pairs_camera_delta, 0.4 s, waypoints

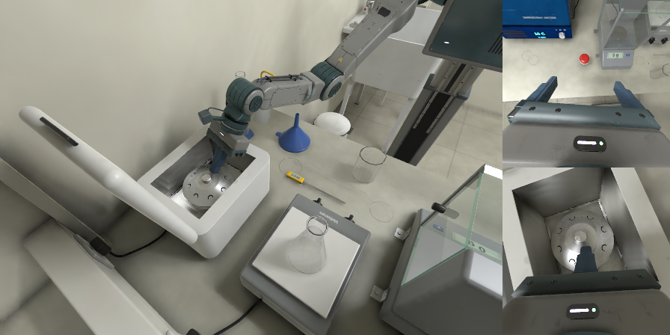R -98 2 670, -40 81 43, -64 -58 51, 0. L 809 -59 348, -38 84 38, -73 -53 44, 110. Camera 649, -5 -63 -78

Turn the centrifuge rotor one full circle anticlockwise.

R: position x=-33 y=+4 z=+9 rotation rx=+0.5 ry=+0.3 rz=+0.0 | L: position x=-3 y=+1 z=+0 rotation rx=+0.0 ry=+0.1 rz=-0.1
